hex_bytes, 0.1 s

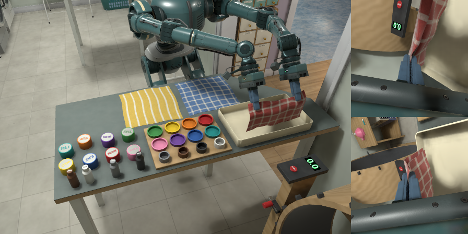R 278 668 790, 18 78 -60, -24 62 75, 2. L 447 671 842, 19 79 -59, -23 62 75, 2. Base. Camera 822, -2 67 74, 100 2 0

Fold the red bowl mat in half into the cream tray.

7FE7F98058037F9800FFF7FE7F8807800800800FAC800800800
